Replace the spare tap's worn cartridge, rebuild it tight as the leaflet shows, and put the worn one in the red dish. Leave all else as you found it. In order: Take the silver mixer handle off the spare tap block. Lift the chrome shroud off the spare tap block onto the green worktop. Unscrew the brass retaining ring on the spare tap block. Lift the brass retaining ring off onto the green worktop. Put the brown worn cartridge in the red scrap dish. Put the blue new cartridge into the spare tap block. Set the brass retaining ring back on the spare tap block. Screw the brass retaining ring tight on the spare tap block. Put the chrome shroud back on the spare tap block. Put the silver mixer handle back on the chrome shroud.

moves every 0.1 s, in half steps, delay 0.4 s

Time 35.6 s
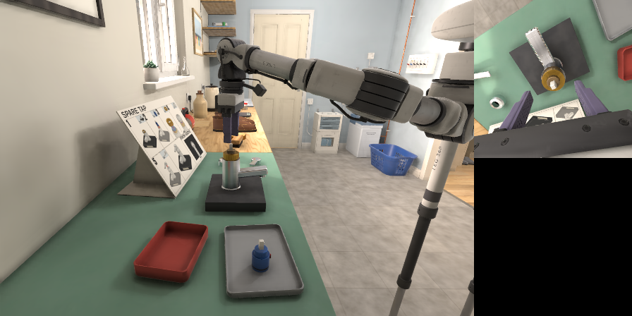C521 R498550429500600501475500403071e570512376

R500544500500500500492
R500552500
R500546500
R499534499
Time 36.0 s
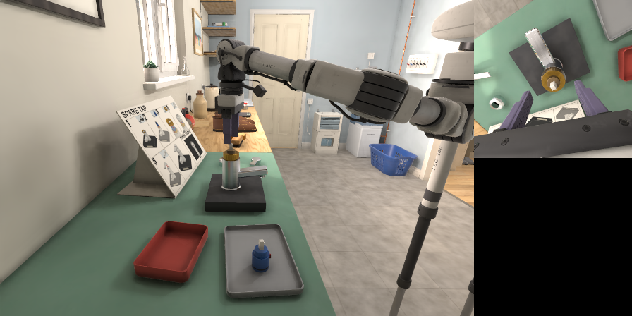C521 R499553429500600500476500403071e569513376

R499520499
R501510499
hold
hold
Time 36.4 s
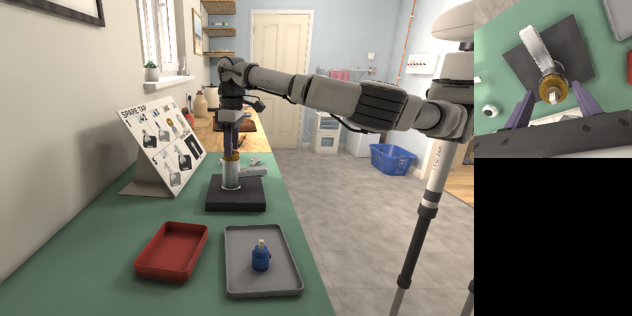C521 R498562430500600500475500403063e569518374

R500500500500500500460
R500500500500500500460
R500500500500500500460
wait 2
R499500501500500500460
R500498500500500500490
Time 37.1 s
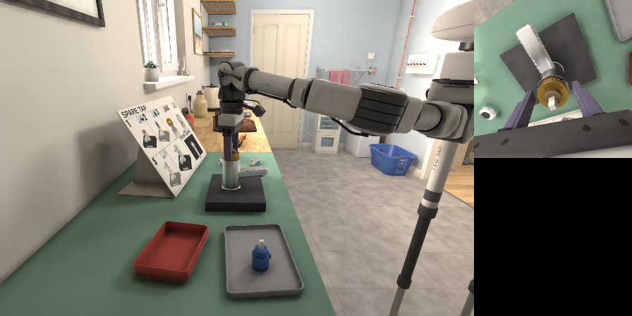C521 R499563429500600500476500403063e569518374

R500498500500500500490
R500498500500500500490
hold
hold
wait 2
